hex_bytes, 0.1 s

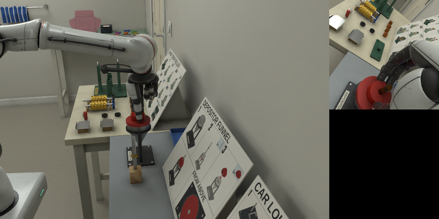R -105 491 1115, 1 100 1, -9 -1 100, 40, tips 18 36 176, 33 98 177, 9 97 177, -14 60 79, -31 59 72. Base. Camera 675, -1 40 92, 100 2 0

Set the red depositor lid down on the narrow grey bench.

8008008008157FD5FDCFF8087F280A8027EE7FC800800800800800800800800800800800800
